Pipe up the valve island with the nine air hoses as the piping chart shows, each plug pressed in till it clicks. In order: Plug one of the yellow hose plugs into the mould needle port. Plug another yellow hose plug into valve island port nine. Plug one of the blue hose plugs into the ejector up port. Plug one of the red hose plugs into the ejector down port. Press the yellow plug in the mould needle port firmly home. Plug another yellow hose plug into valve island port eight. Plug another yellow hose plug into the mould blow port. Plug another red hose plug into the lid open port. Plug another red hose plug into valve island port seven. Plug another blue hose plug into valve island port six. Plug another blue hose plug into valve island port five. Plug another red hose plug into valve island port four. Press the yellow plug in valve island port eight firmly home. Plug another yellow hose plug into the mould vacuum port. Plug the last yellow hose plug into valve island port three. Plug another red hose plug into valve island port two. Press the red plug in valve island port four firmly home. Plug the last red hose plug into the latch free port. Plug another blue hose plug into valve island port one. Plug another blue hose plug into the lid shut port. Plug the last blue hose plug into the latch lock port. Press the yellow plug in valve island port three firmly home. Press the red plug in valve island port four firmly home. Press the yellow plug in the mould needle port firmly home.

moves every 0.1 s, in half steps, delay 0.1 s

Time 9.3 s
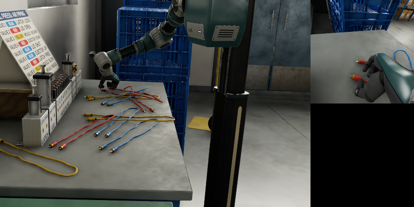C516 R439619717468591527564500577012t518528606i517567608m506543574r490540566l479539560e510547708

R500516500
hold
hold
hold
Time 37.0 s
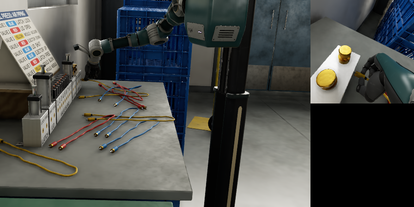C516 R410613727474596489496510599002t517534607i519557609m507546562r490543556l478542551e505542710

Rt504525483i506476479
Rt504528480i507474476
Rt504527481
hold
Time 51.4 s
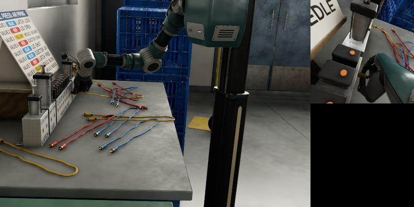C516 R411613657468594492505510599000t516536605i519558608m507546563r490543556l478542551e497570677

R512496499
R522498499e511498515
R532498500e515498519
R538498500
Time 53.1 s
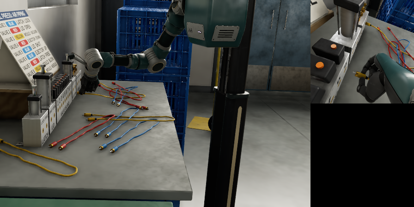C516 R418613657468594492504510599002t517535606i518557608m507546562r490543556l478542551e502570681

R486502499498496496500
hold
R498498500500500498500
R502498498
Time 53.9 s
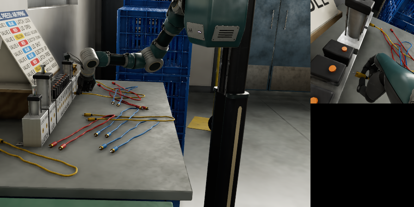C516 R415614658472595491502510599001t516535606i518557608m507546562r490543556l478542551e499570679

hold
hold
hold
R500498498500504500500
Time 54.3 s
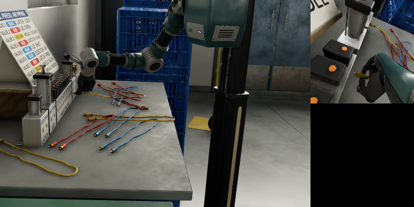C516 R415613657471595491502510599001t516535606i518557608m507546562r490543556l478542551e499570679

R496500498500506500500
R492500498t502513492l501500500
R490498498
R490496498
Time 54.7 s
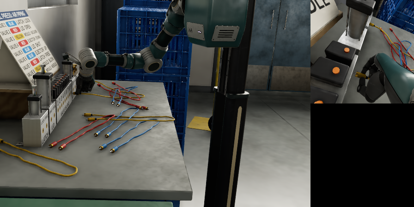C516 R414614657471595491505510599001t516535606i518557608m507546562r490543556l478542551e498570678

R490496498
Rt502514492i503485491
Rt503517490i504483489
Rt504520488i504481487
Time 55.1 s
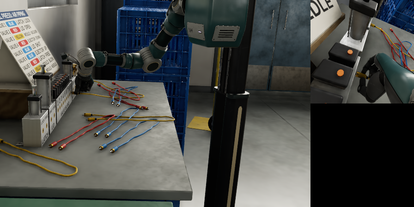C516 R412613657471595492505510599001t515535605i519557608m507546562r490543556l478542550e496570677

Rt505522486i505478485
Rt505524483i505476482
R494498496t506526481i506474480
R490496494
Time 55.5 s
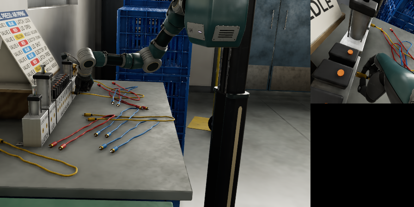C516 R412613657471595492505510599001t515536605i518557608m507546562r490543556l478542550e496570677

R484494491
R480494491
R478494493
R476494493
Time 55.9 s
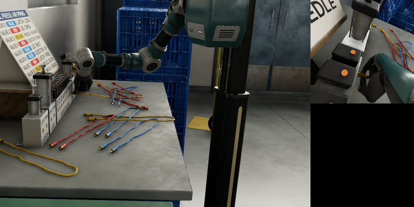C516 R411613657472596492506510599000t514537605i518558608m507546562r490543556l478542550e495570676

R478494493
hold
R492496494
R500498496
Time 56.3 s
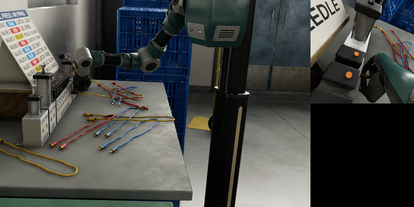C516 R410613657472596492506510599000t513537605i518558608m507546562r490543556l478542550e494570675

R504498498
hold
hold
Rt506520487i505478485
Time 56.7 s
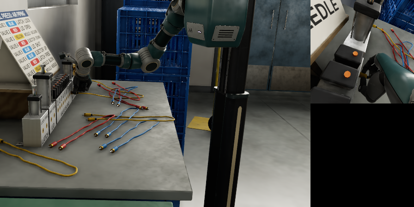C516 R410613657471595492505510599000t514537605i518558608m507546562r490543556l478542550e495570676

R502496496t502507496i502491496
Rt500499500i500500501
R504490496t500499500i500501500
R512472499t499498500i499501500e501492516
R524454503498494500500t500497500i500501499e508486532
R534448510496470502500t500494500i499504498m500499502r500499501l500499501e531476564
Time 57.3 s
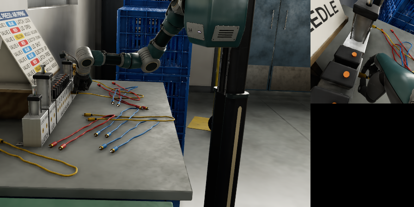C516 R411611657471595491505510599003t514535605i518561610m507546562r490543556l478542550e495569677

R537456514492444502500t502493501i499506499m500498506r500499502l501497503e552462591
R535474516488424501500t502495501i499505499m500498507r500498506l500499504e561446605
R527488511486418499500t503497501m500498508r500499504l500499503e559434603
R524498509486414495500m500500506l500500506
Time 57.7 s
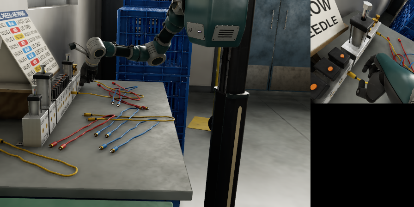C516 R418603659476594478473515595011t515528606i517566608m507544567r490542558l479539553e504563692

R522498509488414495500t501500500m500501505r500498503
R524498509488414493500r500498503
R526498509488416493500r500499503
R531498512490416494500r500500502l501500501
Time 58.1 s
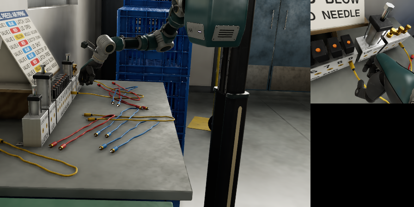C516 R423603660494593463431523568013t517527606i517566608m507544573r490540562l478539558e513547709

R537502514492414496500
R549506516494414500500r500500502
R559510519492418504500r500501501
R581516524489434514500
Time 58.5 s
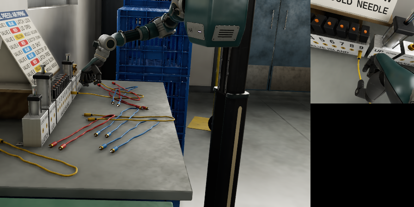C516 R432603662524590463405530510013t517528606i517567608m507544574r491539565l479539560e514532717

R597522531485456525500
R597526533486494533500
R577526528488526533500
R551532516491534526500
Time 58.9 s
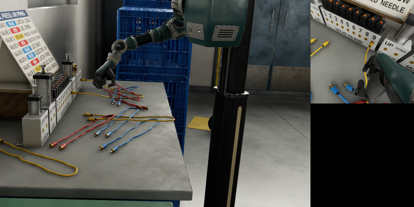C516 R448607668521591463403514479013t517528606i517567608m507544574r491540565l479539560e535536718

R530538507495524518500
R512530501498512508500
R502514498500504502500
hold
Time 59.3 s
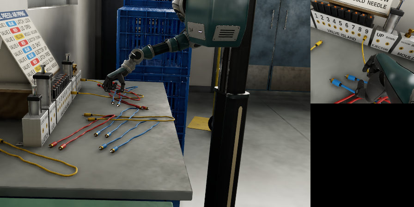C516 R455613670502591458400500495013t517528606i517567608m507544574r491540565l479539560e553543711

hold
hold
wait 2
R498500498
hold
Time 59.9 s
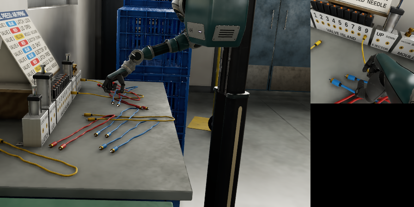C516 R455614670502590457400500496013t517528606i517567608m507544574r491540565l479539560e553543711

hold
hold
R503512482500496494500
R503524470501494488500
R502534464503492484500
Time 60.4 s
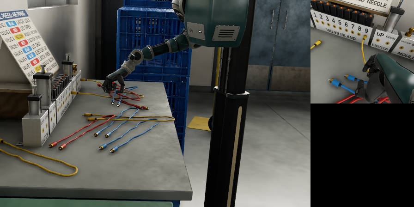C516 R455614669503590457400501495013t517528606i517567608m507544574r491540565l479539560e552543711

R501536470503494488500
R501536480502496492500
R503530488
R502518494r499500501
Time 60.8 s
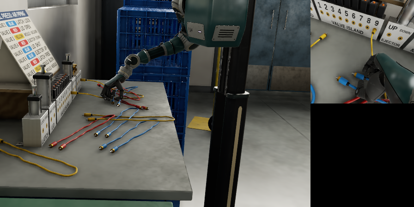C516 R455622664513590459401510491013t517528606i517567608m507544574r491540566l479539560e546547711

R502508496
Rt501500500
hold
hold
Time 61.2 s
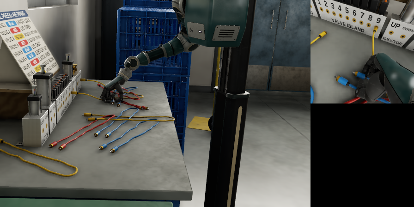C516 R455624663513590459401510491013t517528606i517566607m507544574r490540566l479539560e545548710

hold
hold
hold
Rt500500501
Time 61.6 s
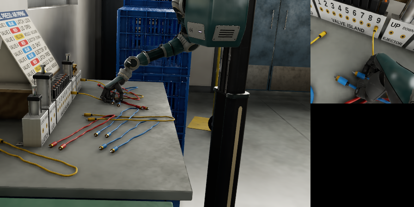C516 R455624663513590459401510491013t518528606i517566607m507544574r490540566l479539560e545548710

hold
Rt500502501i500498501
Rt500505500i501495501
hold
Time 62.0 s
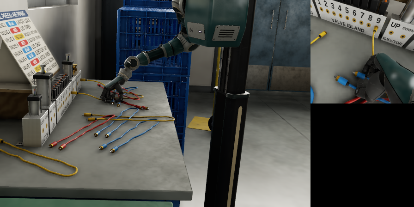C516 R455624663513590459401510491012t518528607i517566608m507544574r490540566l479539560e545548710

Ri501495500
Ri500495500
Rt500502500i500495500
Rt500502500i500495500
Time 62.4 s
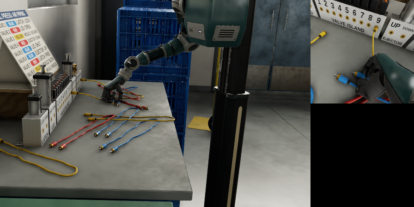C516 R455624663513590459401510491005t518532607i518559608m507544574r490540566l479539560e545548710

Rt500500499i500498499
Rt500505497i501494497m500500498r500500498l500500498
Rt501510495i502491495m500500497r500500497
R502502498t501511495i502490495l501500497
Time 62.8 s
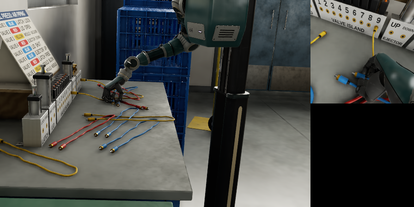C516 R455624663513590459401510491003t518533606i518557608m507544573r490540565l479539559e545548710

R504494500i502490495m500500497r500500497
R504484500498500500500t501511495m500500497r500500497l501501497
R502470502492500500500t500509496i501491496m500500497r500500497
R500460504488500499500t500506497i501494497m500500497r500500497l500500498
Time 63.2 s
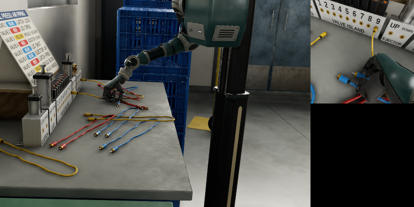C516 R456622663513590459401510491002t518534606i519556608m507544569r490540562l479540556e546547711

R498456506486502497500t500505498m500500497r500501497l500500498
R500456506486502499500m500500497l500500498
R500470502490500500500i501494497m500500497r500501497l500501498
Rm500500497r500501498l500501498
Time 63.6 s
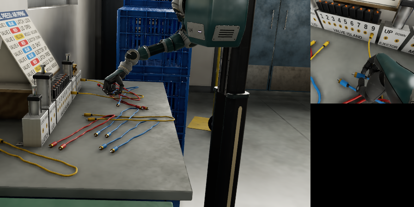C516 R455613665513586450401510491002t518533607i519557608m507544566r490541559l479540553e547543713

R500498498
hold
Rm500501499r500501499
hold
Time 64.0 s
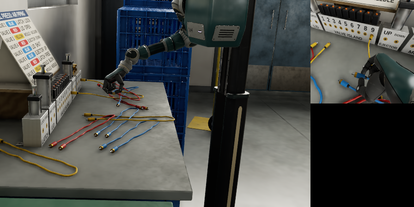C516 R455613665514585450401510490002t517533607i519557608m507544563r490542557l478541552e547542713

hold
R490494498500516500500
R476488495498532500500t501509495i502491495m500500501r500501500
R462486494498552500500t501514493i502487492
R454488492498566500500t502515492i503486491e531586435
